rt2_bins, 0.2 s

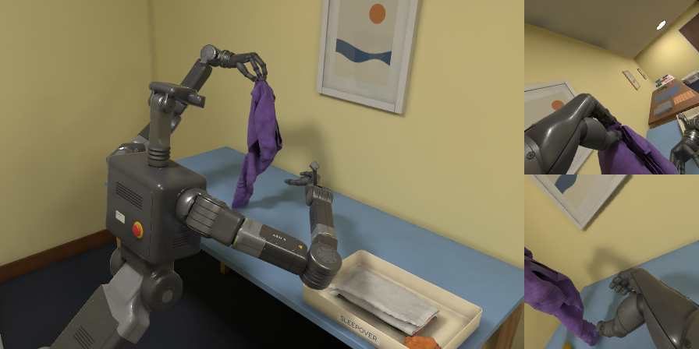R 556 -80 1001, -1 98 -20, 100 1 -1, 65, tips 15 6 125, 21 86 125, 4 87 125, -12 87 122, -28 89 109. L 544 107 1331, 23 -70 -67, -21 64 -74, 3, tips 17 -34 125, 22 -52 126, 4 -52 126, -13 -47 121, -28 -49 109. Base. Camera -680 -1166 1721, 64 66 -40, 72 -69 3

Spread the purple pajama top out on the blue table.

0 139 144 128 141 127 134 95 128 130 128 128 128 128 128 128 128 128 128 128 128 128 128 129 128 128 128 128 128 255 128 128 128 128 128 128 128 128 128 128 128 128 128 128 128 128 128 128
